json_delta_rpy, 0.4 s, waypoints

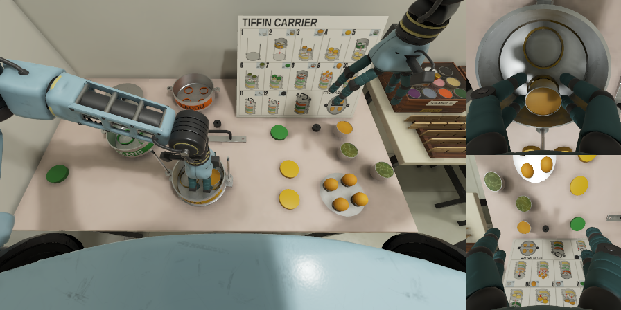R 443 -300 242, 0 0 -100, 0 100 0, 112, tips 19 -66 131, 19 66 131, -19 66 131, -19 -66 131. L 317 80 46, 0 0 -100, 100 -9 0, 43, tips 18 30 131, 19 -30 131, -19 -32 131, -19 32 131. Base. Head 0 63. Camera 117 -1 575, 45 0 -89, 0 -100 0

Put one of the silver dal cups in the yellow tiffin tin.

{"right": {"position": {"x": 0.0, "y": -0.2, "z": 0.0}, "thumb": {"thumb_x": 0.0, "thumb_y": 0.1, "thumb_z": 0.0}, "index": {"index_x": 0.0, "index_y": -0.1, "index_z": 0.0}, "ring": {"ring_x": 0.0, "ring_y": 0.1, "ring_z": 0.0}}, "left": {"position": {"x": -0.1, "y": 0.2, "z": -4.7}, "rotation": {"roll": -0.1, "pitch": -0.1, "yaw": 0.0}, "grip": 0.60, "thumb": {"thumb_x": 0.0, "thumb_y": 12.0, "thumb_z": 0.0}, "index": {"index_x": 0.0, "index_y": -12.0, "index_z": 0.0}, "middle": {"middle_x": 0.0, "middle_y": 10.0, "middle_z": -2.0}, "ring": {"ring_x": 0.0, "ring_y": -8.9, "ring_z": -2.0}}, "base": {"forward": -0.1, "left": 0.0, "turn_left": 0.0}, "head": {"pan": -0.1, "tilt": -0.1}}
